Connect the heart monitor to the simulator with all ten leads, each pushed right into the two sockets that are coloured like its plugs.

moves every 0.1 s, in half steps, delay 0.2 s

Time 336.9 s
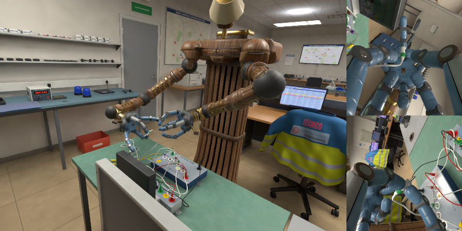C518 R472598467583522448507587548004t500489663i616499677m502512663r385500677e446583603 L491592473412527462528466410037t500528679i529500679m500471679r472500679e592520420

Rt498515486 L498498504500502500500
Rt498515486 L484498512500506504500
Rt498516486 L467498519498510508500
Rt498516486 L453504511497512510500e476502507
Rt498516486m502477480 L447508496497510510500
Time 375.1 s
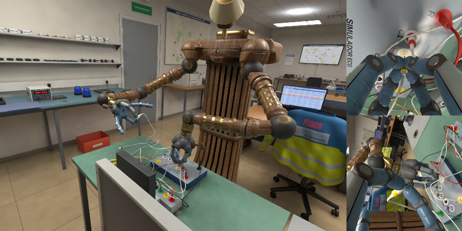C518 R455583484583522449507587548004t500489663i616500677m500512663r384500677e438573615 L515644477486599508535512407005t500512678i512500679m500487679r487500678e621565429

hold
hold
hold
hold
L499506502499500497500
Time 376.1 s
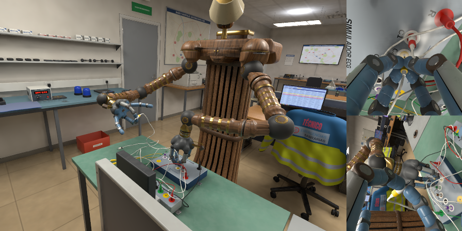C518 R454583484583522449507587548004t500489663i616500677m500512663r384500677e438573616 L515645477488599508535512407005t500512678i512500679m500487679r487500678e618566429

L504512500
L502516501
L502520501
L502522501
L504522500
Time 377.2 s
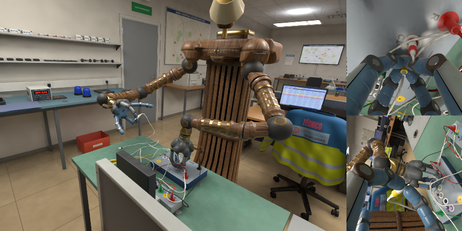C518 R454583484583522449507587548004t500489663i616500677m500512663r384500677e438573615 L515650477488599508535512407005t500512678i512500679m500487679r487500678e618568430

R542544461 L502514501t500491493i485500488m500516488r514500489
R556558446 L502512501t500506499i503500498m500497498r497500499
R560556444e517524457 L502510501t500511501i510500500m499490500r490500501
R562542445e514516458 L502504501t500512502i511501502m499489502r489500503
R556526451e513512459 L504498502t500511503i511501502m499489502r490500503
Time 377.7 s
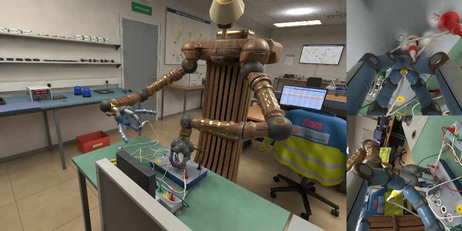C518 R465594473583521449507587548004t500489663i616500677m500512663r384500677e442578608 L515650477488599508535512407010t500515676i515500677m501485677r485500677e618568430

R536510472e507506474 L504482500t500508502i504500501m500492501r496500501
R515500492 L503464499t500509501i503500500m500492500r497500500
R504498502 L497440501496500498500t500513501i507500500m500488500r493500500
L493424501497500494500t500512500m500488500r492500500
L488412501494500490500t500509500m500496500
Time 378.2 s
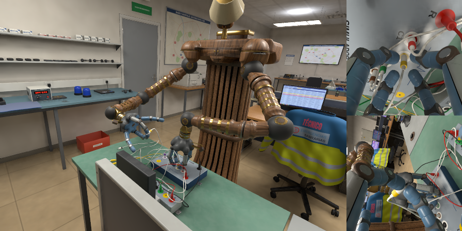C518 R472598466583522449507587548004t500489663i616500677m500512663r384500677e443580603 L514643477488599507535511407040t500531679i526500679m500471678r474500679e617565429

L482406499493498487500t500500499m500501500e431442481
L470404500492500486500t500495499m500504500e418436483
L464412499491502491500t500497500i498500500m500502500r503500500e422440489
L471438498488504505500t500495500m500504500
L486462497484506521500t500496500m500504500
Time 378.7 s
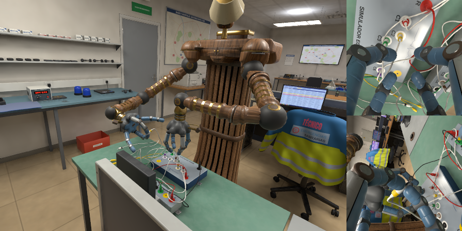C518 R472598466583522449507587548004t500489663i616500677m500512663r384500677e444580603 L509619476498600500536501407047t500534679i531500679m500467679r468500679e601550424

L492474498482506529500t500495500
L495476497482508529500t500498499i496500499m500503499r504500499
L493478496482508529500t500494498i489500496m500509496r510500496
L490476497481508531500t500499499i498500499m500502499r502500499
L492476498481506531500t500496499i496500498m500505498r505500498
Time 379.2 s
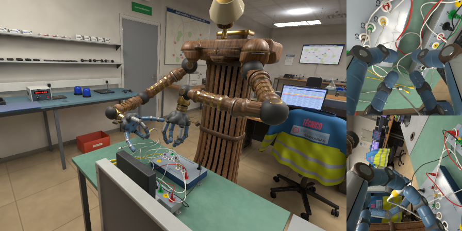C518 R472598466583522449507587548004t500489663i616500677m500512663r384500677e444580603 L504610474474595485530493405037t500529678i526500678m500473678r474500678e605547422

Rm499475477 L492478498481506531500t500502501i506500502m500496502r494500502
L492478498481508531500i505500502m500496502
L492478498481508531500
L492478498481508531500t500501501
L491478500482508529500
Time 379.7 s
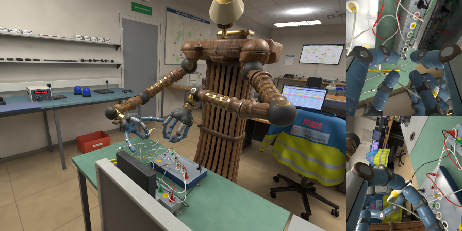C518 R472598466583522449507587548003t500489663i616500677m500512663r384500677e444580603 L500604473448580472527484405037t500529678i528500678m500472678r472500678e613549422

L489478499482506529500
L488480501481506531500e528516504
L488480501481508531500
L488480501481508531500
L486482504481508531500
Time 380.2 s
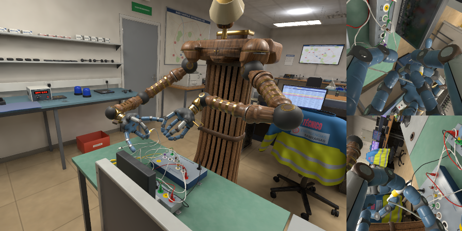C518 R472598466583522449507587548003t500489663i616500677m500512663r384500677e444580603 L496597472426557464526475407038t500529679i529500679m500472678r472500678e621552423

L485484506481508531500
L485488508482506529500
L486492508485506524500
L492496507491504516500
hold
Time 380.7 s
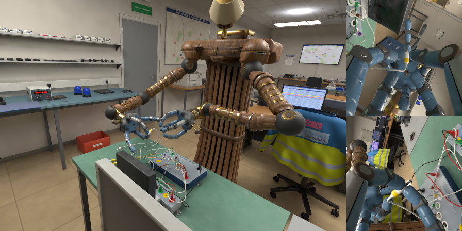C518 R472598466583522449507587548003t500489663i616500677m500512663r384500677e444580603 L491593473412531462527467410038t500529679i529500679m500472678r472500678e626561427

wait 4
L501500503
hold
hold
hold
L486492513500502500500
L468488521502506501500
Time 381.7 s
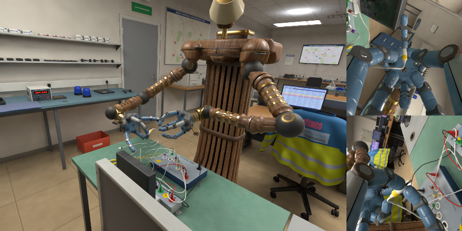C518 R472598466583522449507587548003t500489663i616500677m500512663r384500677e444580603 L491593473411527463527466410038t500529679i529500679m500472678r472500678e626562427

L455494516504508502500
L449500502504508502500
L458512484
L471518470t500497500i498500500m500502500r502500500
L481516472t500495500i495500500m500504500r504500500
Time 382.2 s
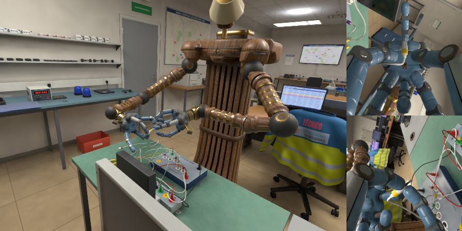C518 R472598466583522449507587548003t500489663i616500677m500512663r384500677e444580603 L480592476409527468523469408038t500529679i529500679m500472678r472500678e618562427

L488510480t500495500e498490495
L496506491t500495500i495500500m500504500r504500500
Lt500495500i495500500m500504500r504500500
L502498501t500495500i495500500m500504500r504500500
Lt500495500i495500500m500504500r505500500
